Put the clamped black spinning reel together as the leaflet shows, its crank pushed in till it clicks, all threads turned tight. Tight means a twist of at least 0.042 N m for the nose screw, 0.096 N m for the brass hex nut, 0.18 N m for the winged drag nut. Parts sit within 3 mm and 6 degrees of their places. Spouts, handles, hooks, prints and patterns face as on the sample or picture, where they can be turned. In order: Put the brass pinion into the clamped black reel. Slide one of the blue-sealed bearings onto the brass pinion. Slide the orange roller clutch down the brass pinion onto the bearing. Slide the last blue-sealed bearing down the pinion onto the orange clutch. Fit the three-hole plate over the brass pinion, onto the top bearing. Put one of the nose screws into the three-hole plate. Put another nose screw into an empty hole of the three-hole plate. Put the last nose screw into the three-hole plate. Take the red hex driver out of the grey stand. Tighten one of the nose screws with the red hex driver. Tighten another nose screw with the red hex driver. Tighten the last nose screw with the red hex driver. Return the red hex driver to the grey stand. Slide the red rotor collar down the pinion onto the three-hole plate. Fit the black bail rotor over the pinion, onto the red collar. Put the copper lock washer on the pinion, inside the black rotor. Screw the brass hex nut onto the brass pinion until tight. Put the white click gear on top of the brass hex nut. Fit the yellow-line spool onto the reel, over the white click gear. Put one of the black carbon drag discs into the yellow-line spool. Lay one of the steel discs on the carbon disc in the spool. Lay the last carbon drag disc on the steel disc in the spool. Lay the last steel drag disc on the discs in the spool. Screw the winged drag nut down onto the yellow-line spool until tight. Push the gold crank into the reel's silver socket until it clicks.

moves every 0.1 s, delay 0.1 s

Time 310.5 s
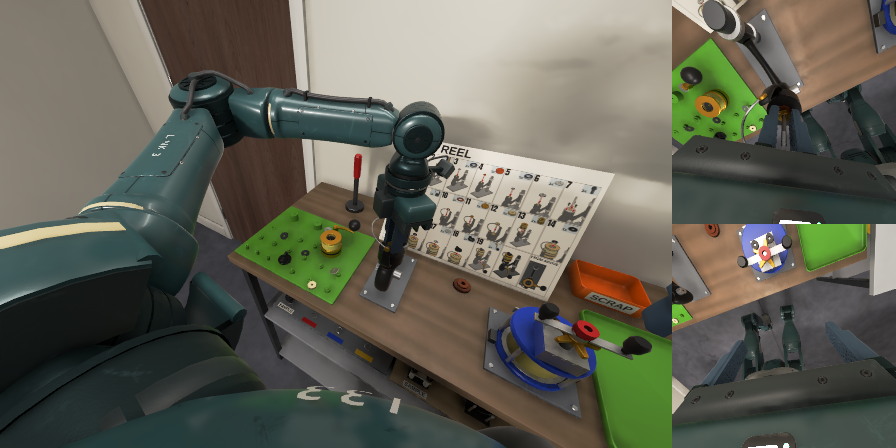C540 R576546263500600500579500439110e617504202 L529583330500600500516500401016e455525344 E537540

L500501500500552501500e501503501
L500501500500553500500
L500501500500553500500
L500501500500553500500e501502500
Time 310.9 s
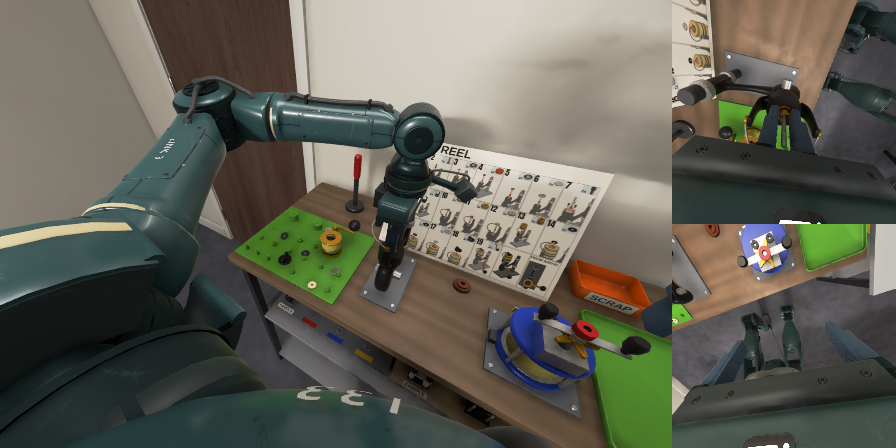C540 R576546263500600500579500439110e617504202 L529583330500600500439500421016e455528345 E537540

L500501500500553500500
L500501500500553500500
L500501500500553500500
L500501500500553500500e499504501
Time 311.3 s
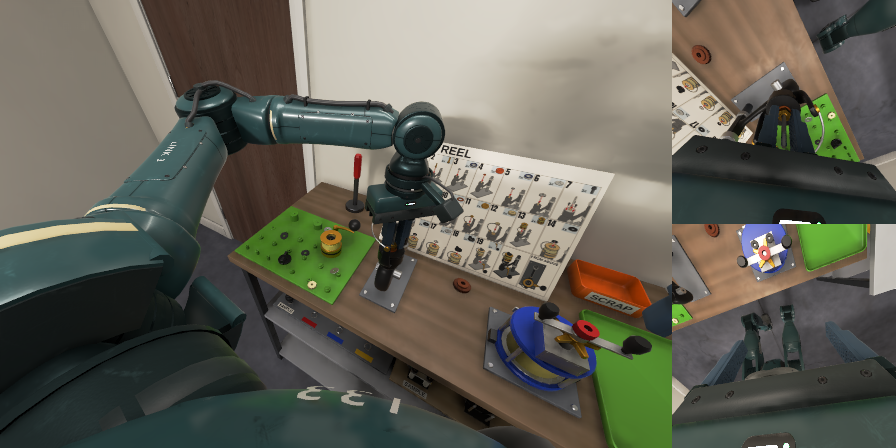C540 R576546263500600500579500439110e617504202 L529583329499600500401499489016e455529345 E537540

L500501500500552500500
L500501500500552500500
L500501500500553500500e500502500
L500501500500553500500
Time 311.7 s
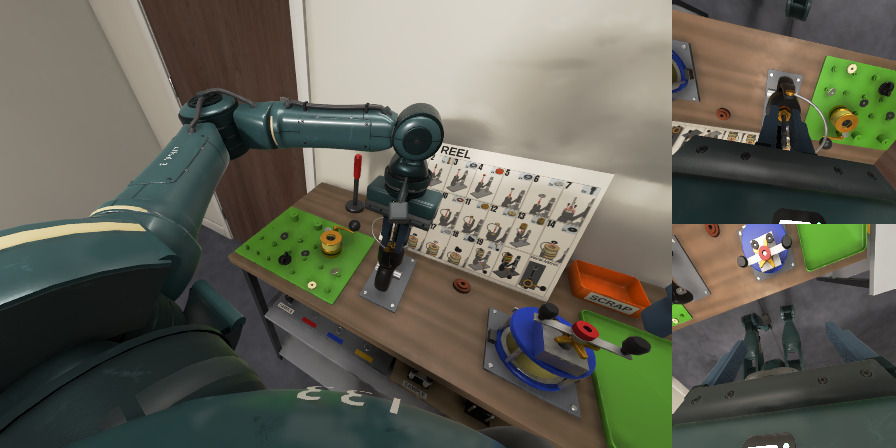C540 R576546263500600500579500439110e617504202 L529583329500600500423500564016e455532345 E537540

L500501500500553500500
L500501500500549500510
L500501500500531500500
hold
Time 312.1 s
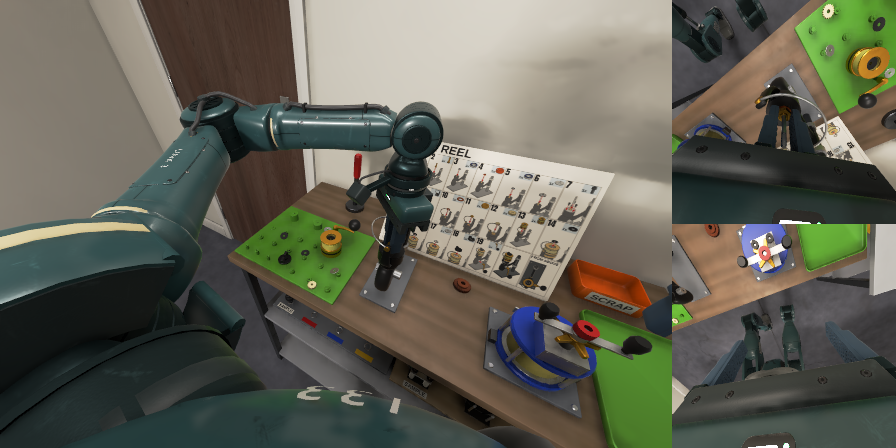C540 R576545263500600500579500439110e617504202 L528583329500600500490500600020e455533346 E537540

hold
L500500500500496500500e499497500
L500500500500478500500e501493499
L500500500500458500500
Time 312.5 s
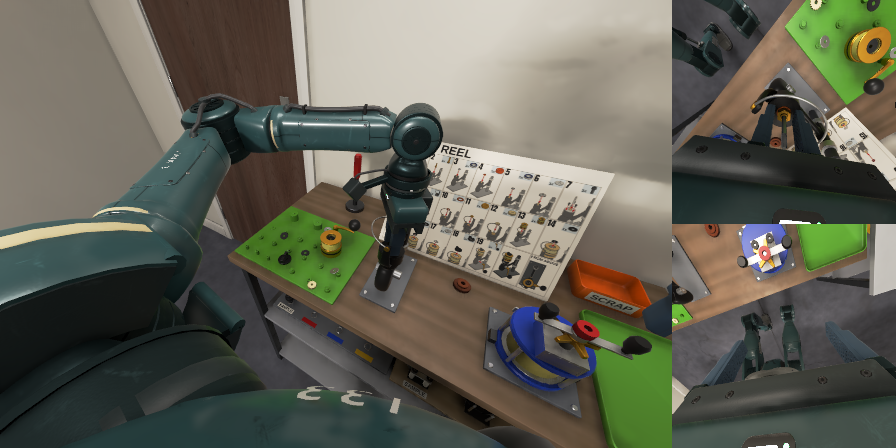C540 R576546263500600500579500439110e617504202 L528583330500600500498500600026e455533346 E537540

L500500500500449500500
L501499500500447500500
L501499500500447500500e502494499
L500500499500447500500
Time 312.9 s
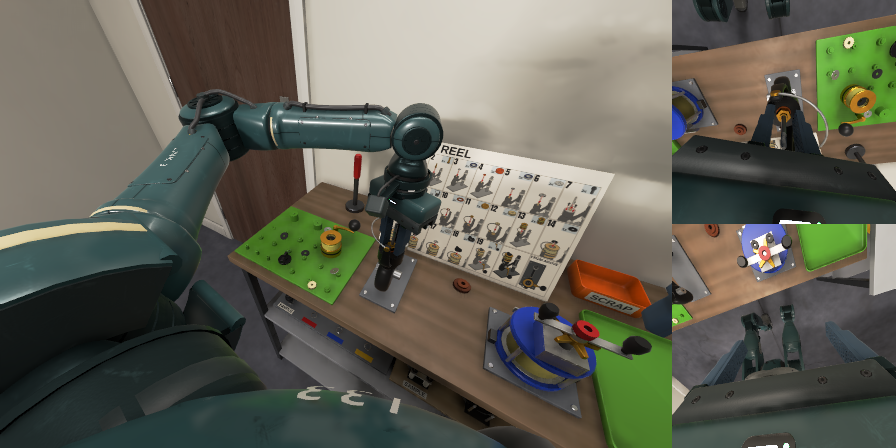C540 R576546263500600500579500439110e617504202 L529583329500600500433500574026e455532345 E537540

L500500499500447500500
L500500500500447500500
L500500500500447500500e500495499
L500500500500447500500
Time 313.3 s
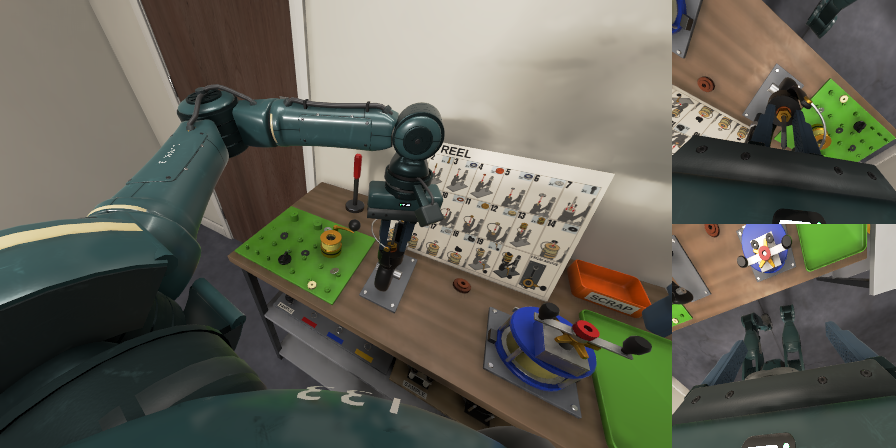C540 R576546263500600500579500439110e617504202 L529583329499600500400499503026e455530345 E537540

L501500500500447500500
L501501501500447500500e501494499
L500500501500447500500
L500499500500448500500
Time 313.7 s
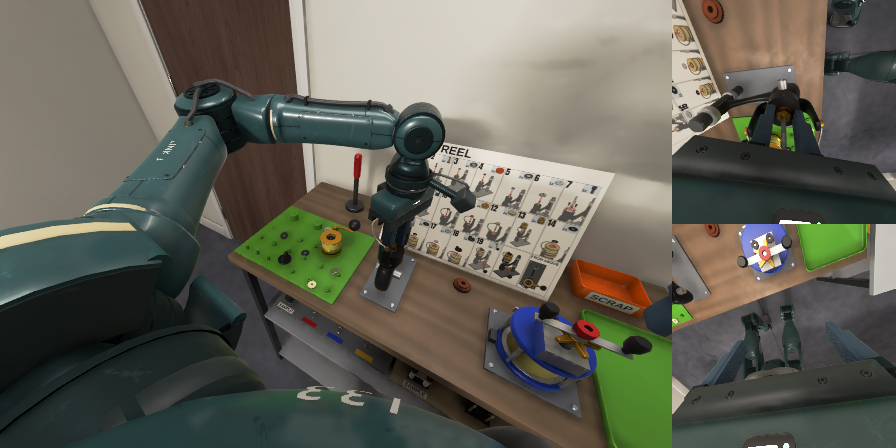C540 R576545263500600500579500439110e617504202 L529583329499600500429499429026e456527345 E537540

L500500500500447500500
L500501500500447500500e500494499
L500500500500448500500
L500499501500447500500
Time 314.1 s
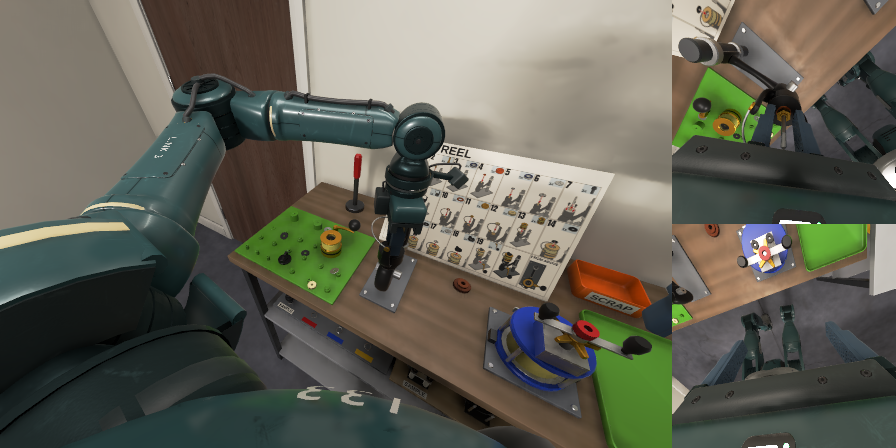C540 R576546263500600500579500439110e617504202 L529583329499600500501500400026e455526344 E537540

L500500501500447500500e499496499
L500500501500447500500
L500500500500448500500e499492498
L500500500500447500500
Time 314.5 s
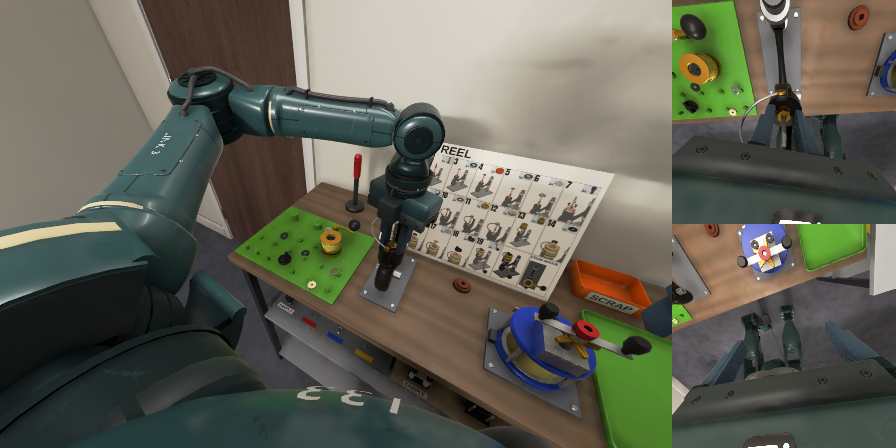C540 R576546263500600500579500439110e617504202 L529583330499600500573500432026e455524344 E537540

L499500500500447500500
L499500500500447500500
L500500500500447500500e499492498
L500500500500451500500
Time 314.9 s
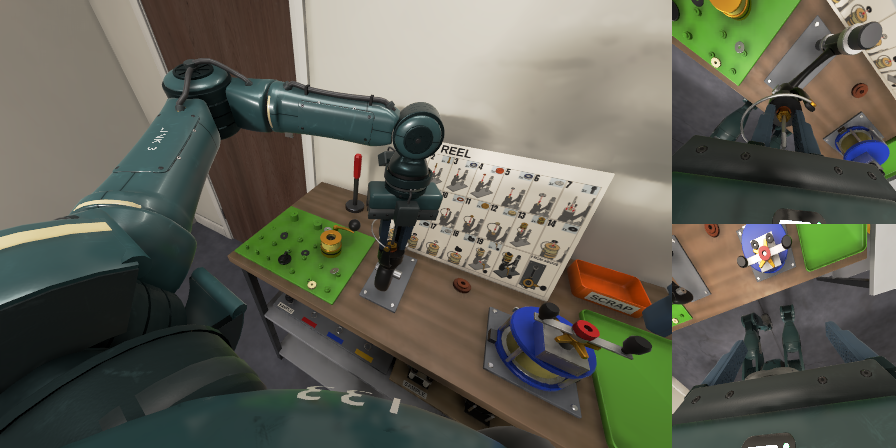C540 R576546263500600500579500439110e617504202 L529583330499600500600501506026e455522343 E537540

L500500500500470500500
hold
hold
hold
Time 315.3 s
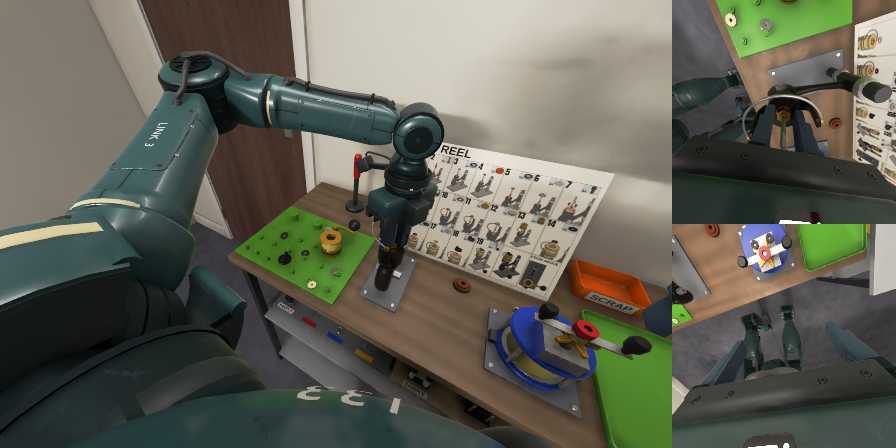C540 R576546263500600500579500439110e617504202 L529583330499600500586501550026e455519343 E537540

L500500500501500500474
hold
hold
hold
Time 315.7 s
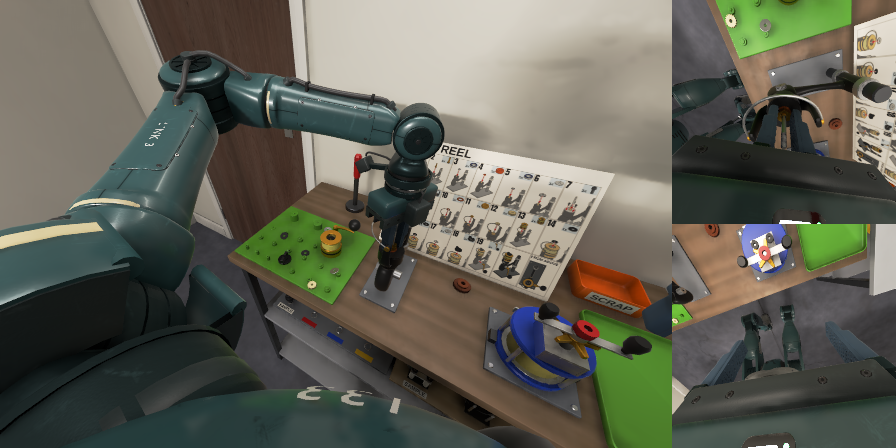C540 R576546263500600500579500439110e617504202 L529583330499600500586500550017e455519343 E537540

hold
hold
L501500500499512499500
L501500500499532499500
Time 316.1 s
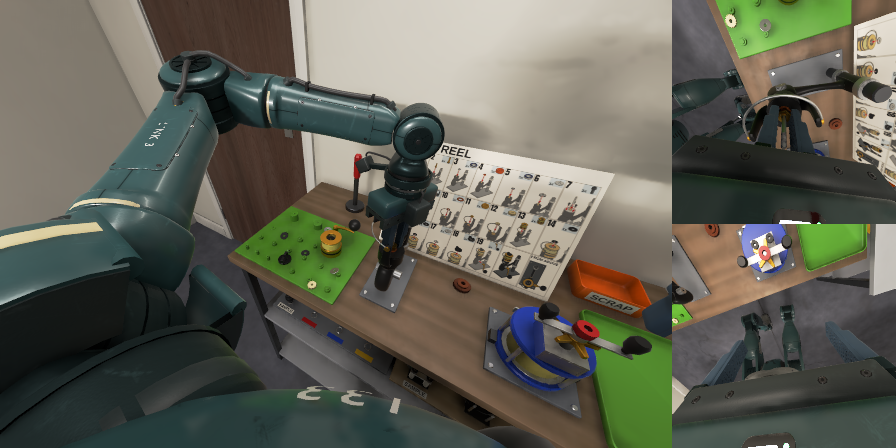C540 R576546263500600500579500439110e617504202 L529583330499600500588500548016e455519343 E537540

L501500500500546500500
L501500500500551500500e500504501
L501500500500551500500
L501500500500551500500
